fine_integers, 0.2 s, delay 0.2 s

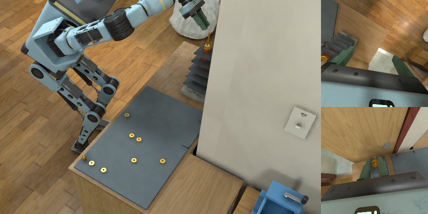R 672 -55 1141, 70 -22 -68, -30 -95 1, 20. L 566 162 1130, 0 0 -100, 0 100 0, 110. Base. Camera 854 -1401 2143, -17 64 -75, 96 29 2
67158,-5513,114134,27387,-4156,11928,1962,56647,16193,113009,-22,-31409,5,11000,0,0,0

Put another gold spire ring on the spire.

68572,-6043,113953,27384,-4163,11925,1009,56647,16210,113009,-19,-31409,8,11000,-2,-1,0
